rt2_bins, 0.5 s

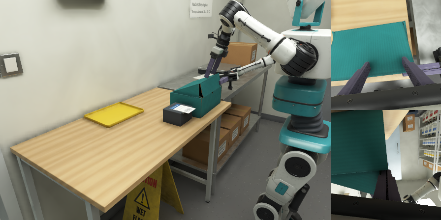R 476 -117 140, -2 100 0, -97 -2 24, 2. L 512 -57 201, 31 1 -95, 3 -100 0, 88. Base. Camera -45 1203 536, 53 -76 -38, -82 -57 -1

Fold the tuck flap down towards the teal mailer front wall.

0 127 128 128 128 128 128 222 128 128 127 128 128 128 80 128 128 128
